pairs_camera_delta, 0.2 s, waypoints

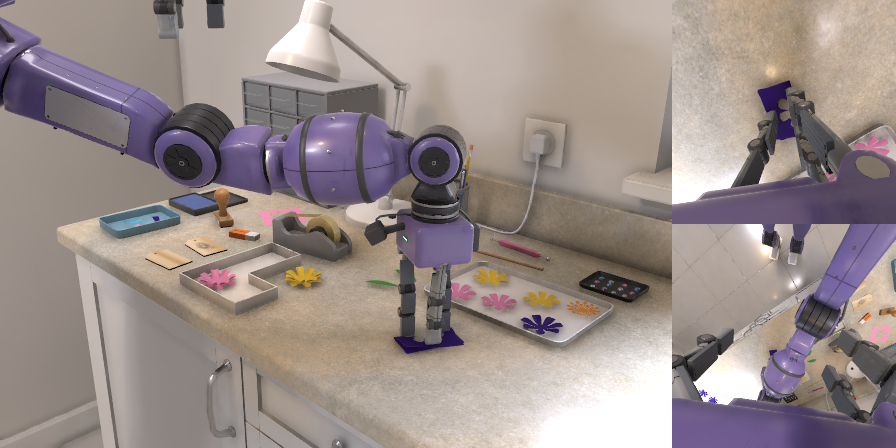R -185 -231 839, 1 94 35, 2 -35 94, 128. L 132 143 982, 0 94 34, -24 -33 91, 20. Camera 1409, -1 -94 -34

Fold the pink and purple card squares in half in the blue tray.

R: position x=+0 y=+0 z=+0 rotation rx=-0.2 ry=-0.1 rz=+0.0 grip=+1 | L: position x=+0 y=+9 z=+2 rotation rx=-0.1 ry=+0.3 rz=+0.0
